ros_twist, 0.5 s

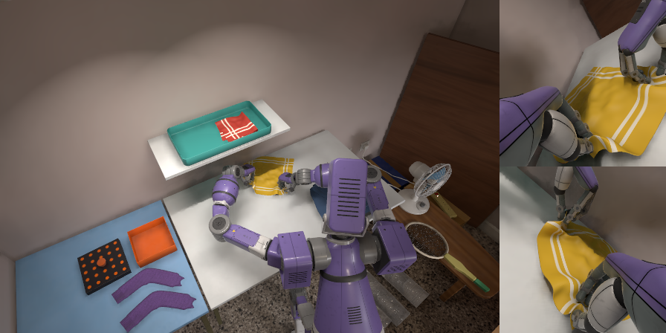R 587 117 14, 3 2 -100, 84 54 4, 14, tips 16 34 122, 21 63 124, 4 64 124, -13 63 122. L 645 289 51, 11 -9 -99, -74 66 -14, 0, tips 16 -39 125, 22 -52 126, 9 -52 126, -13 -47 122. Base. Camera -418 371 1329, 67 -5 -74, -11 -99 -3

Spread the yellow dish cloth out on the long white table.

right_twist: {linear: {x: 0.007, y: 0.005, z: 0.001}, angular: {x: 0.00, y: 0.00, z: 0.00}}
right_gripper: {position: 0.006}
right_thumb: {thumb_x: 0.001, thumb_y: 0.006, thumb_z: 0.002}
right_index: {index_x: 0.000, index_y: -0.007, index_z: 0.000}
right_middle: {middle_x: 0.000, middle_y: -0.004, middle_z: 0.002}
right_ring: {ring_x: 0.000, ring_y: -0.006, ring_z: 0.000}
left_twist: {linear: {x: 0.000, y: 0.000, z: 0.000}, angular: {x: 0.00, y: 0.00, z: 0.00}}
left_gripper: {position: 0.000}
left_thumb: {thumb_x: 0.000, thumb_y: 0.000, thumb_z: 0.000}
left_index: {index_x: 0.000, index_y: 0.000, index_z: 0.000}
left_middle: {middle_x: 0.000, middle_y: 0.000, middle_z: 0.000}
left_ring: {ring_x: 0.000, ring_y: 0.000, ring_z: 0.000}
cmd_vel: {linear: {x: 0.000, y: 0.000}, angular: {z: 0.000}}
